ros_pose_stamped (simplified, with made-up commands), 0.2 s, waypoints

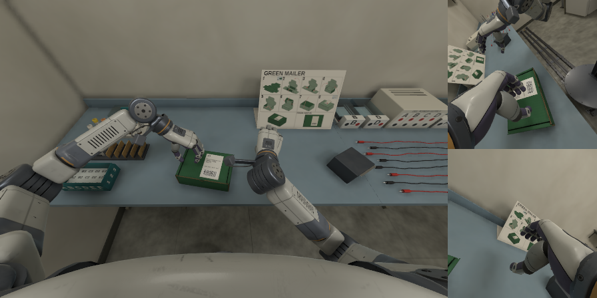R 505 -142 188, 56 -16 -82, 79 -21 58, 70, tips 15 4 124, 21 89 126, 4 89 126, -13 90 121, -27 91 108. L 450 128 161, -12 0 -99, 1 100 0, 38, tips 15 -21 124, 21 -74 125, 4 -73 125, -13 -74 122, -28 -78 109. Base. Head 0 52. Camera 125 0 636, 62 0 -79, 0 -100 0
right_pose: {position: {x: 0.5050, y: -0.1423, z: 0.1884}, orientation: {x: 0.757, y: 0.578, z: 0.183, w: 0.242}}
right_gripper: {position: 0.0702}
right_thumb: {thumb_x: 0.0149, thumb_y: 0.0041, thumb_z: 0.1243}
right_index: {index_x: 0.0215, index_y: 0.0894, index_z: 0.1256}
right_middle: {middle_x: 0.0043, middle_y: 0.0892, middle_z: 0.1258}
right_ring: {ring_x: -0.0127, ring_y: 0.0897, ring_z: 0.1213}
right_little: {little_x: -0.0270, little_y: 0.0912, little_z: 0.1085}
left_pose: {position: {x: 0.4499, y: 0.1283, z: 0.1615}, orientation: {x: -0.003, y: -0.998, z: -0.002, w: 0.062}}
left_gripper: {position: 0.0376}
left_thumb: {thumb_x: 0.0150, thumb_y: -0.0209, thumb_z: 0.1242}
left_index: {index_x: 0.0206, index_y: -0.0736, index_z: 0.1254}
left_middle: {middle_x: 0.0040, middle_y: -0.0732, middle_z: 0.1252}
left_ring: {ring_x: -0.0126, ring_y: -0.0741, ring_z: 0.1218}
left_little: {little_x: -0.0276, little_y: -0.0778, little_z: 0.1088}
base: {forward: 0.0000, left: 0.0000, turn_left: 0.000}
head: {pan: -0.001, tilt: 0.906}

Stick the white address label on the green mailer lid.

right_pose: {position: {x: 0.5050, y: -0.1422, z: 0.1883}, orientation: {x: 0.757, y: 0.579, z: 0.183, w: 0.242}}
right_gripper: {position: 0.0698}
right_thumb: {thumb_x: 0.0146, thumb_y: 0.0040, thumb_z: 0.1239}
right_index: {index_x: 0.0214, index_y: 0.0896, index_z: 0.1255}
right_middle: {middle_x: 0.0043, middle_y: 0.0894, middle_z: 0.1258}
right_ring: {ring_x: -0.0127, ring_y: 0.0899, ring_z: 0.1213}
right_little: {little_x: -0.0272, little_y: 0.0920, little_z: 0.1085}
left_pose: {position: {x: 0.4389, y: 0.0875, z: 0.1463}, orientation: {x: -0.003, y: -0.998, z: -0.001, w: 0.061}}
left_gripper: {position: 0.0342}
left_thumb: {thumb_x: 0.0150, thumb_y: -0.0221, thumb_z: 0.1242}
left_index: {index_x: 0.0207, index_y: -0.0712, index_z: 0.1255}
left_middle: {middle_x: 0.0040, middle_y: -0.0705, middle_z: 0.1256}
left_ring: {ring_x: -0.0126, ring_y: -0.0717, ring_z: 0.1218}
left_little: {little_x: -0.0271, little_y: -0.0734, little_z: 0.1089}
head: {pan: -0.003, tilt: 0.907}
